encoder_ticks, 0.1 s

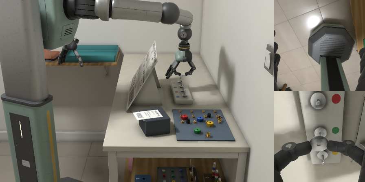R joints 78 63 -91 71 -77 -1 -18, 528 -521 104, -1 0 -100, -43 90 0, 21, tips 0 -21 129, 23 86 142, 0 18 130, -23 85 142. L joints 95 36 -116 113 -67 -5 -105, 454 171 112, 0 0 -100, 0 -100 0, 126, tips 0 76 145, 23 -74 147, 0 -74 147, -23 -74 147. Torso joints 807. Base. Camera -1171 -1075 721, 83 41 -37, 44 -90 -1
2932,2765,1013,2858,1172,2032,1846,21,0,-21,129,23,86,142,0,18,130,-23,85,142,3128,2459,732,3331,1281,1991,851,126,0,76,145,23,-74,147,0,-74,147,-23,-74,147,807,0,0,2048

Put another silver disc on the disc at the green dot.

2912,2725,1009,2812,1197,2032,1841,6,0,-17,128,23,91,138,0,14,128,-23,84,142,3128,2459,733,3333,1281,1991,853,126,0,76,145,23,-74,147,0,-74,147,-23,-74,147,807,0,0,2048
